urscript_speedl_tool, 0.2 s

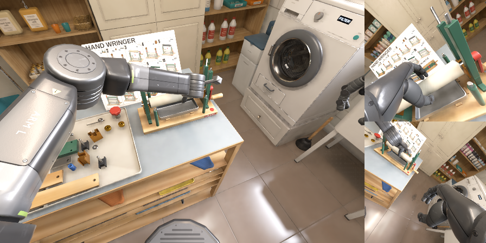R 394 277 255, 0 100 0, -34 0 94, 32, tips 15 23 124, 23 70 125, 6 71 126, -10 40 66, -22 39 60. L -8 482 551, -10 97 24, 33 26 -91, 53, tips 15 -13 124, 24 -80 126, 7 -81 126, -10 -41 62, -22 -39 57. Base. Head 0 50. Camera 1438, 0 77 64, 100 0 0

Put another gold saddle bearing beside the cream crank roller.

speedl(in_tool([0.000, 0.000, 0.000, 0.00, 0.00, 0.00]), a=5) # right
rq_move(169) # right
set_thumb([0.000, 0.000, 0.000]) # right
set_index([0.000, 0.000, 0.000]) # right
set_middle([0.000, 0.000, 0.000]) # right
set_ring([0.000, 0.000, 0.000]) # right
set_little([0.000, 0.000, 0.000]) # right
speedl(in_tool([0.000, 0.000, 0.000, 0.00, 0.00, 0.00]), a=5) # left
rq_move(114) # left
set_thumb([0.000, 0.000, 0.000]) # left
set_index([0.000, 0.000, 0.000]) # left
set_middle([0.000, 0.000, 0.000]) # left
set_ring([0.000, 0.001, 0.011]) # left
set_little([0.000, 0.000, 0.009]) # left
set_base([0.000, 0.000, 0.00])
set_head([0.00, 0.00])
